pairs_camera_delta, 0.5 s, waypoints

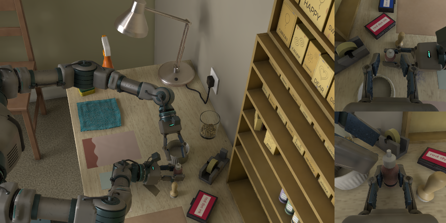R 43 226 1662, 92 6 39, 24 70 -68, 30. L 33 158 1632, 21 98 -6, -95 19 -23, 46. Base. Camera 1374, 3 -70 -71

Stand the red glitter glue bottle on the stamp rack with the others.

R: position x=+13 y=-30 z=-49 rotation rx=-0.2 ry=+0.4 rz=+0.3 grip=-6 | L: position x=-22 y=-77 z=+24 rotation rx=-0.2 ry=+0.1 rz=+0.1 | base forward=+0 left=+0 turn_left=+0.0
